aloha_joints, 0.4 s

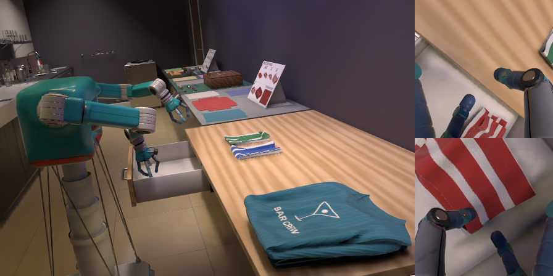R joints 79 2 -97 90 -122 75 112, 322 75 725, 23 1 -97, -97 -1 -23, 29, tips 0 -21 123, 96 0 109, 0 21 123, -91 0 113. L joints 48 62 -43 115 51 -80 -123, 526 298 908, 53 -1 -85, 85 1 53, 36, tips 0 25 123, 96 0 109, 0 -24 123, -95 0 110. Torso joints 409. Base. Camera 369 -1601 1357, 13 95 -29, 98 -17 -11
[0.839, 1.090, -0.745, 2.010, 0.890, -1.396, -2.149, 0.28, 0.000, 0.025, 0.123, 0.096, 0.000, 0.109, 0.000, -0.024, 0.123, -0.095, 0.000, 0.110, 1.370, 0.030, -1.692, 1.573, -2.126, 1.304, 1.956, 0.23, 0.000, -0.021, 0.123, 0.096, 0.000, 0.109, 0.000, 0.021, 0.123, -0.091, 0.000, 0.113, 0.409, 0.000, 0.000, 0.000]

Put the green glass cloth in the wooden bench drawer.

[0.840, 1.090, -0.746, 2.009, 0.890, -1.396, -2.149, 0.28, 0.000, 0.025, 0.123, 0.096, 0.000, 0.109, 0.000, -0.024, 0.123, -0.097, 0.000, 0.108, 1.447, 0.074, -1.641, 1.631, -2.061, 1.334, 1.949, 0.25, 0.000, -0.023, 0.123, 0.096, 0.000, 0.109, 0.000, 0.022, 0.123, -0.095, 0.000, 0.110, 0.409, 0.000, 0.000, 0.000]
